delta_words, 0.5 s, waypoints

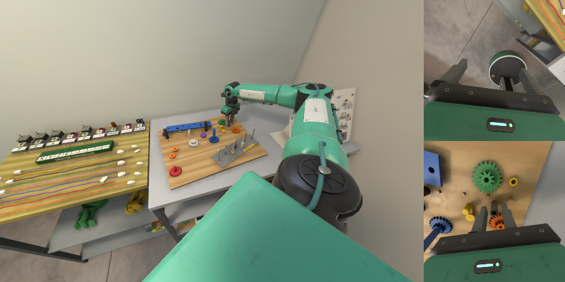R 111 534 726, 0 100 0, 78 0 63, 30. L -553 317 38, 0 100 0, 70 0 72, 110. Base. Head -46 44. Camera 584, 0 70 72, 100 0 0

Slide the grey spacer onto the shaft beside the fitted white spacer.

R down 3 near 1 close 30 L right 0 tipaway 0 B500500500
